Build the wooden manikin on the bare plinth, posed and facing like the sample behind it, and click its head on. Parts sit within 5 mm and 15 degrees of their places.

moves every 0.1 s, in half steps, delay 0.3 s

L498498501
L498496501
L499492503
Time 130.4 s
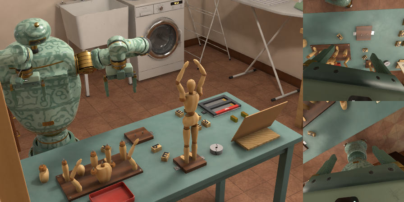C528 R365698616500600501403500476110e294648611 L463697628499600500597501524110e487665691

Re500494500 L499488503e497482507
R499500503e498490501 L499482503e496474508
Re498490501 L499476503e494472506
Re498490501 L500474500e496470505
R499502498e498486501 L500470500e494464506
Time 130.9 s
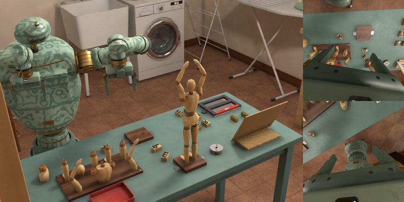C528 R365698616500600501403500476110e294648611 L463695628499600500597501524110e487664692

Re499482503 L499466503e494460506
Re499482503 L499462503e494458506
R500500500e499482503 L498460501499500498500e493456507
Re499482503 L498460501e492456506
Re501480504 L500458500e492454506
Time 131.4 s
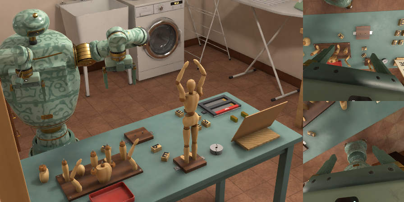C528 R365698616499600501403500476110e294644611 L463686628499600500597501524110e485654693

Re501480504 L500456500e492454506
Re499482503 L498456501e493456504
Re499482503 L498458501e493456504
R500498500e501480504 L500460500e493456504
Re501482504 L500464500e493458504
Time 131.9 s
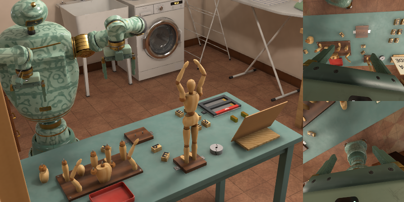C528 R365698616499600501403500476110e294638612 L463675628500600500597500524110e483641694

Re502482503 L500466500e495460503
Re502482503 L500468500e496462505
R500498500e501484502 L500472500e495468503
Re501490502 L498478501e497476502
Re499492503 L500482500e497480502
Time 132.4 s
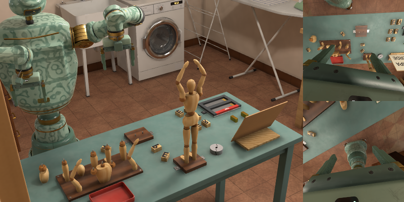C528 R365698616499600501403500476110e294633613 L463664628500600500597500524110e481629695

R498496501e499492503 L500486500e498484501
L500490500e498490501
hold
hold
hold
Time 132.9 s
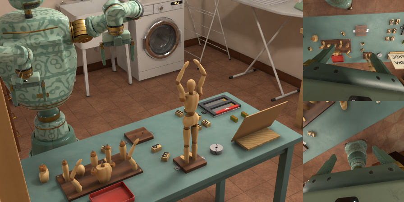C528 R365698616499600501403500476110e295630614 L463659628499600500597501524110e480622696

L499498503
hold
B500501502
B502506509
B506514521
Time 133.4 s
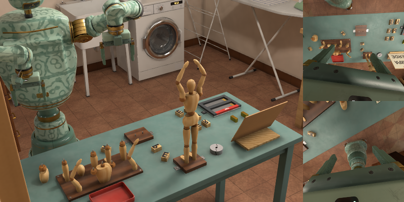C528 R365698616500600501403500476110e295630614 L463659628500600500597500524110e480622696

B509523535
B511531548
B513538558
B514542565
B515545569
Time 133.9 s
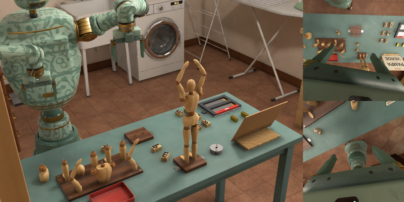C528 R381698616500600501405500468110e307630610 L478659636500600500595500532110e487622703

B515547572
B515547572
B515545569
B514542563
L494498499500500500500 B512536554
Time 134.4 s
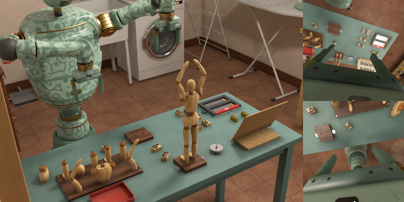C528 R427698626499600501415500447110e361630603 L517659668500600500585500553110e511622738

B510529544
L494496499 B508521532
B505512519
hold
hold
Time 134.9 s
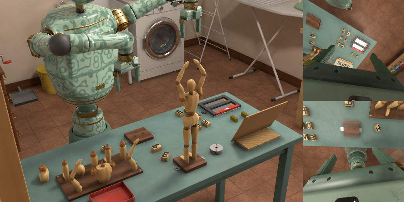C528 R471698648499600500431499428110e409630608 L548660710499600499569501572110e525622774

hold
hold
hold
R498502497500504500500
R493506486500510500495
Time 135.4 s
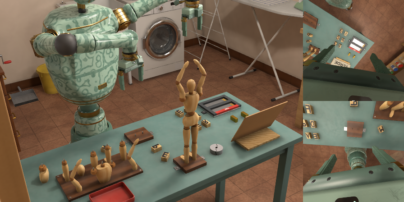C528 R473698650499600501432500427110e416630610 L549659713499600500568501573110e526622779

R488510474500520500500
R486514468500528500490
R486518461500532500500
R483520456500536500496
R482520454499536498500
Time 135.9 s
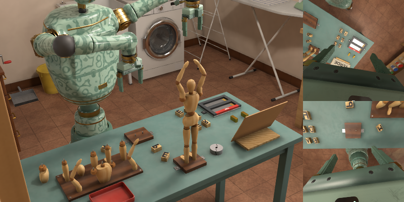C528 R472699647499600501426500433105e414631608 L549659713499600500568501573110e526622779

R482522454499536498495
R483520456500536500500
R483520456500536500496
R481522457500536500500
R480522456500536500495
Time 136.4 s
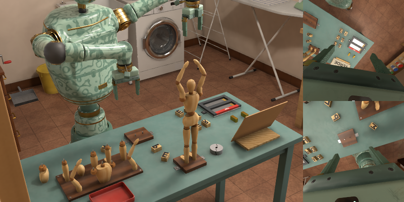C528 R467706634500600501407500464091e406636602 L549659713499600500568501573110e526622779

R482520454500538500500
R483520456500538500496
R483520456497536499500
R483520456497536499495
R483522456500536500500
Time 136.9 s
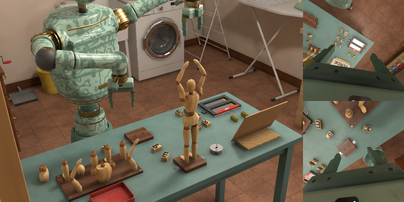C528 R462712621500600501400500500078e397640598 L549659713499600500568501573110e526622779

R482522454500536500496
R482520454500536500500
R481520457500536500495
R483520456499536498500
R483520456499536498496
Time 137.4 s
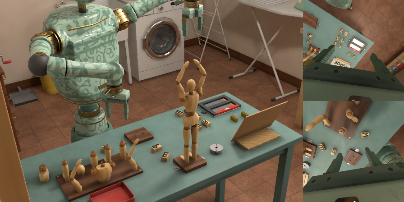C528 R458718609500600500406499534069e390645596 L549659713499600500568501573110e526622779

R483520456500536500500
R483520456500536500495
R481522457500536500500
R483520456497536499496
R482518459497534499500
